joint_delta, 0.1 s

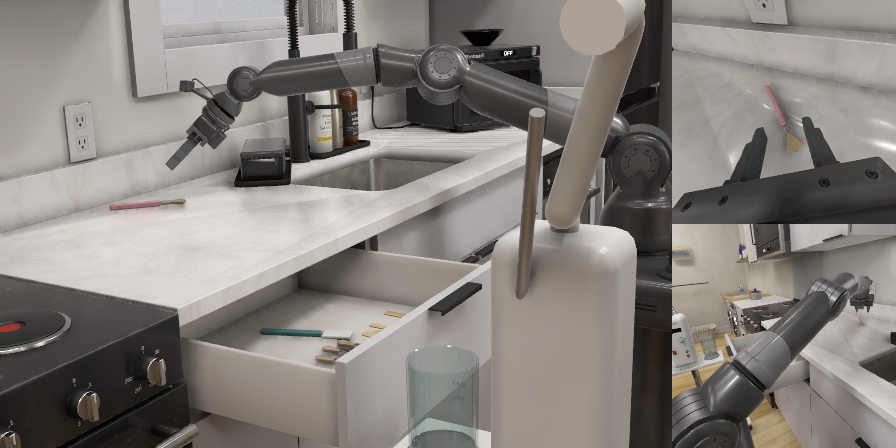R joints -15 62 29 38 -23 39 -3, 898 414 259, 59 41 -70, 57 -82 0, 48. Camera -449 1756 574, 56 -79 -24, -82 -56 -4

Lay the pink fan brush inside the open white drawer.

R490526496479498493498500
